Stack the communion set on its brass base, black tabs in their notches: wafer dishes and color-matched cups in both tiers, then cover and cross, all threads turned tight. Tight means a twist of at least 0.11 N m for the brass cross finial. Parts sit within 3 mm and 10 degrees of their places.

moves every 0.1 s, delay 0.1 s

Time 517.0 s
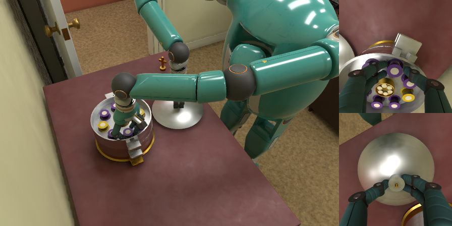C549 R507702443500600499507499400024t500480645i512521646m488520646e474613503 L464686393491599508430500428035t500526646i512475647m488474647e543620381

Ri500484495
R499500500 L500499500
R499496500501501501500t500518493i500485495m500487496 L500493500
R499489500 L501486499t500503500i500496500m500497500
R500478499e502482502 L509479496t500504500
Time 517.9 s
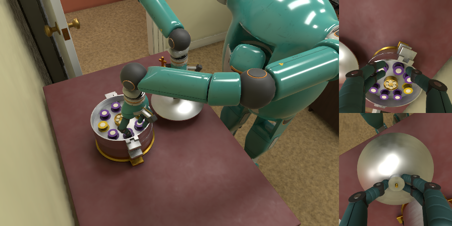C549 R507683444498600500506500400024t500480645i512521646m488520646e476600507 L476673387491599508430499428043t500531646i512471647m488471647e553609361

R496445496t500523490 L550479480
R488447492m500483494 L551479479
R480453486e507478502 L550479479
R470465479e505486494 L549479480
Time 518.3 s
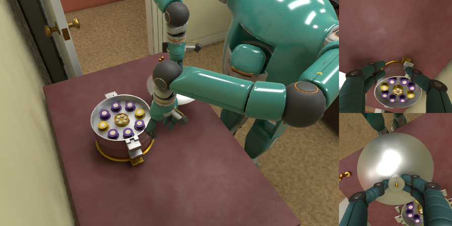C549 R502660440499600500506500400024t500480645i512521646m488520646e479589510 L498664378490599508430499428043t500531646i512471647m488471647e571602343

R462478473t500522490i500481493m500484494e501496487 L547480480
R456492470e499504480 L540484483
R454504469e497510476 L529489488
R452510469e498513472 L518491493500501499500
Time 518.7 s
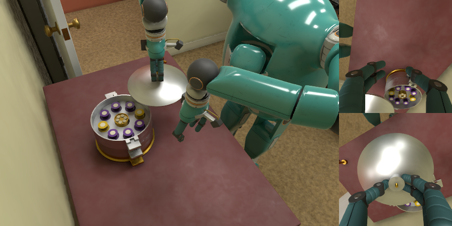C549 R484655428499600500506500400024t500480645i512521646m488520646e478590502 L515657371490599508430499428043t500531646i512471647m488471647e588597335

R453514469e499516469 L510496496
R455513470e501516468 L505497497
R458514472e502516467 L503499499
R466513477e503515471
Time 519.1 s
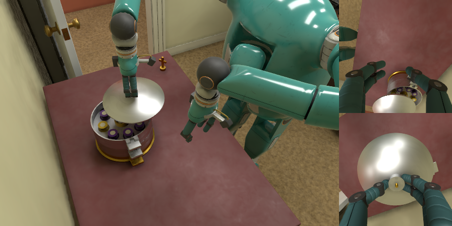C549 R464661415500600501506501400024t500480645i512521646m488520646e479597488 L519656370491599508430500429043t500531646i512471647m488471647e591596334

R475512483e504513477
R485510490e503509486 L500499500
R494510496e501507494
R498508499e499504498
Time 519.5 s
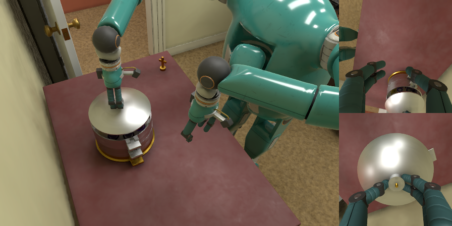C549 R457666410499600501506501400024t500480645i512521646m488520646e480602481 L519655370492599508430500429043t500531646i512471647m488471647e591596334

R499503500
R500501500
hold
hold
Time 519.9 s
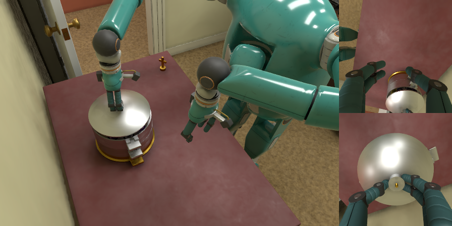C549 R457667410499600500506500400024t500480645i512521646m488520646e479602481 L519655370491599508430500429043t500531646i512471647m488471647e591596334

hold
R501505500499500499500
R502510500497500499500
R502510501
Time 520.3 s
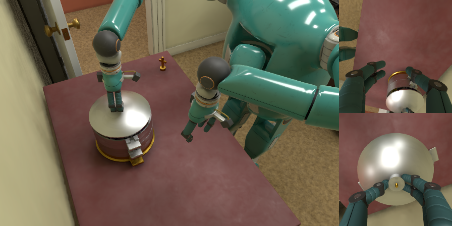C549 R457670410500600498506498400024t500480645i512521646m488520646e479603482 L519655369492599508430500429043t500531646i512471647m488471647e591596334

R501508500t500516494i500485495m500488496
R500505500t500506498i500495499m500496499
R500503500t500499500i500501500m500501500
Rt500498500i500502500m500502500
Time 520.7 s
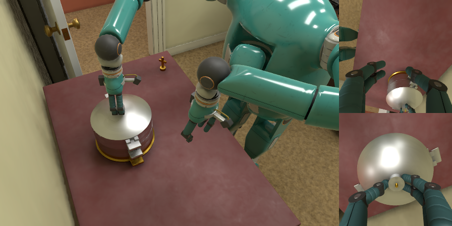C549 R457672410500600498506498400028t500477645i512523647m488522646e478605482 L519655370491599508430500429043t500531646i512471647m488471647e591596334

Rt500497500i500503500m500503500
Rt500496500i500504500m500504500
Rt500493500i500507500m500507500
Ri500507500m500505500
R500499500
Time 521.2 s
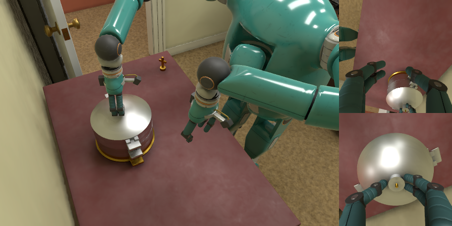C549 R457672410500600498506498400040t500471645i512529647m488528646e478605482 L519655370492599508430500429043t500531646i512471647m488471647e591596334

R500493500i500501500
R500486501m500501500
R502478506
R505474513
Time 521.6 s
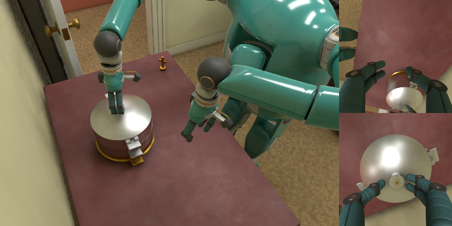C549 R458667411500600498506498400043t500470645i512530647m488529646e478602484 L519655370492599508430500429043t500531646i512471647m488471647e591596334

R509484526e496485528
R512498539e494489540
R515508548e494494549
R517513552501500499500e496498552
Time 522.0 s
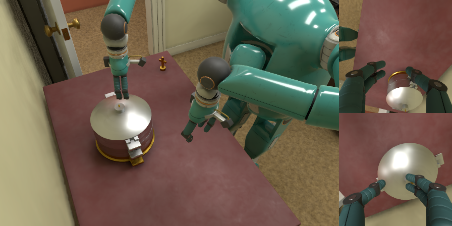C549 R463664426499600497506498400043t500470645i512530647m488529646e476597501 L519656370492599508430500429043t500531646i512471647m488471647e591596334

R518514553e500499551
R518514553e504499551
R518514553e508499550
R518515554
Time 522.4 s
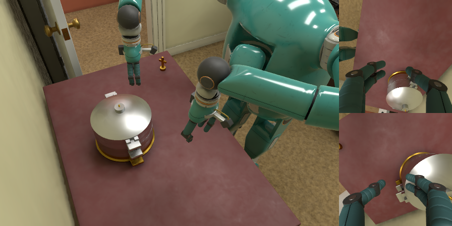C549 R471671449499600498506498400043t500470645i512530647m488529646e478597523 L519655370491599508430500429043t500531646i512471647m488471647e591596334

R518515553501499500500
R517514553
R517514553
R518514553
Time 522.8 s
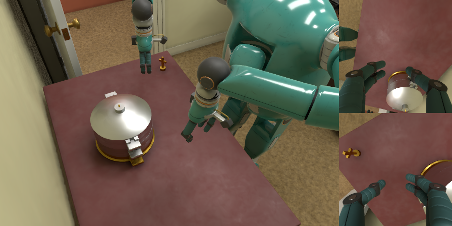C549 R478677473499600499507499400043t500470645i512530647m488529646e486597545 L519655370492599508430500429043t500531646i512471647m488471647e591596334

R518514553501500499500
R518514553
R517514552
R516514549
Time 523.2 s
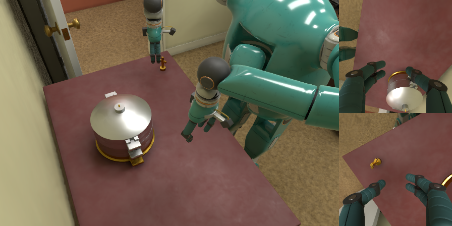C549 R487684499500600499507499400043t500470645i512530647m488529646e502596564 L519655370492599508430500429043t500531646i512471647m488471647e591596334

R513515539
R509516527501500500500
R504514513
R501511505
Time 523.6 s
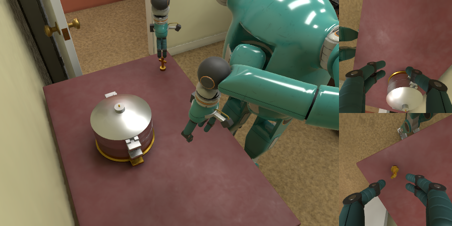C549 R491690509500600500507500400043t500470645i512530647m488529646e511595571 L519655370492599508430500429043t500531646i512471647m488471647e591596334

R500506501
R500503500
hold
hold
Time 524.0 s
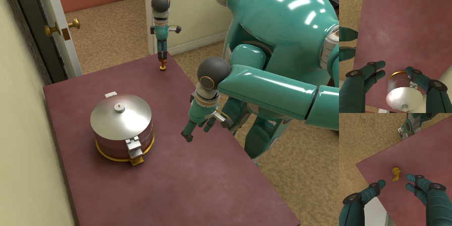C549 R491692509500600500507500400043t500470645i512530647m488529646e510595570 L519655370492599508430500429043t500531646i512471647m488471647e591596334

hold
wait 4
R501507499
R501516498
R501528499500501500500
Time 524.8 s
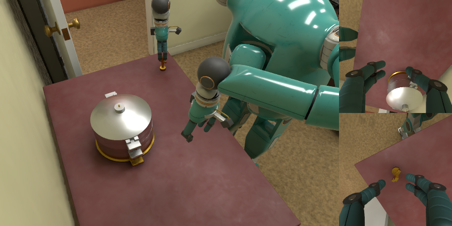C549 R491695508500600500507500400043t500470645i512530647m488529646e508596569 L519655370492599508430500429043t500531646i512471647m488471647e591596334

R500537500
R500534500
R501526500t500503500i500496500m500496500
R500516500t500511500i500488500m500488500
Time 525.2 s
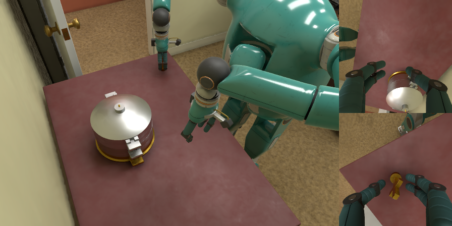C549 R491710508500600500506500400040t500471645i512528647m488528647e500602565 L519655370492599508430500429043t500531646i512471647m488471647e591596334

R500509500i500488500e494501495
Rt500502500i500498500m500498500
Rt500511496i500490497m500491497
R501501501500500500500t500522491i500483494m500483494
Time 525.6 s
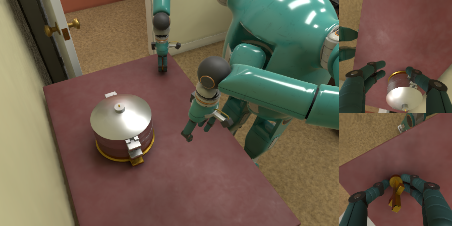C549 R491711508499600500506500400024t500479645i512520646m488520646e499603563 L519655370492599508430500429043t500531646i512471647m488471647e591596334

Rt500529486i500476490m500477490
Ri500479491m500479491
R500498499t500523489i500480492m500481493
R500493499t500521490i500481492m500482493
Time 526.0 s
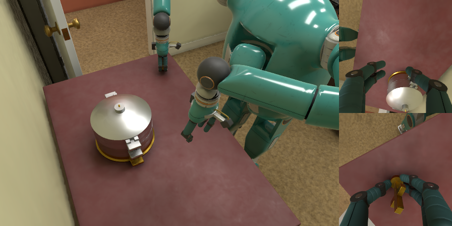C549 R491711508499600500506500400016t500484643i512517646m488517645e499603563 L519655370492599508430500429043t500531646i512471647m488471647e591596334

R499486498t500520491i500482493m500483494
R496479488t500519491i500483493
R492475476t500519492i500484494m500484494
R487475463t500518492m500485494
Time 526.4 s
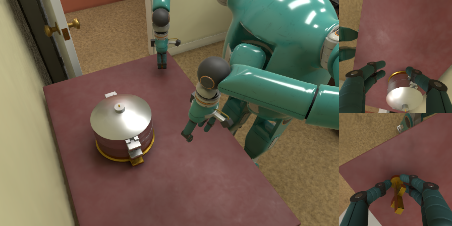C549 R489703503499600500506500400016t500483644i512517646m488517646e499600563 L519655370491599508430500429043t500531646i512471647m488471647e591596334

R483475453
R482475448t500517493i500485495m500486495
R483475448
R483475449
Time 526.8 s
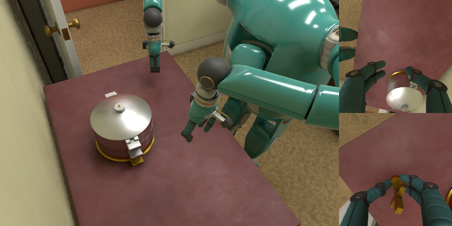C549 R481691479499600500506500400017t500483644i512517646m488517646e488601549 L519655370492599508430500429043t500531646i512471647m488471647e591596334

R483475449t500516493i500486494m500487495e479495459
R482475449t500515494i500487495e482494457
R482475449m500488496e485495456
R483475449i500488495e488495456
